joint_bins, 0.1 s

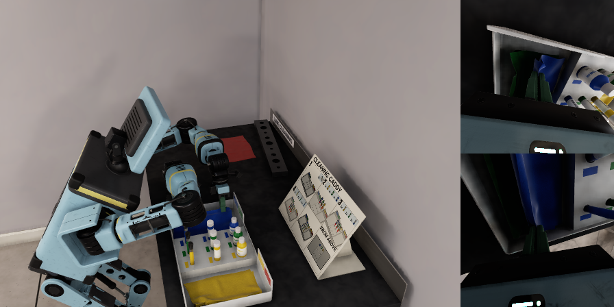R joints 137 4 -94 113 -75 94 -83, 340 11 70, 4 -21 -98, 19 -96 22, 3. L joints 131 26 -94 98 -80 77 -98, 518 45 71, 5 -22 -98, 18 -96 22, 2. Torso joints 342. Base. Camera 469 -1368 1216, 5 85 -53, 100 -7 -2

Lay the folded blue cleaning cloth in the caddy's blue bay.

125 124 126 125 125 126 129 8 126 132 127 131 126 126 127 7 128 128 128 128
